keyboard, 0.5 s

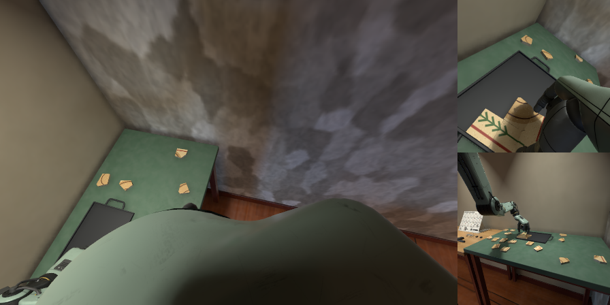R -550 882 35, -6 99 -11, 22 12 97, 48, tips 20 10 149, 19 102 150, 8 52 86, -13 50 75. Base. Camera 945, 0 85 53, 100 0 0

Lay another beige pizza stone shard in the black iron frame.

> d49 r10 s129 i4 q7 j4 middle 0 -1 1 ring 0 -1 1
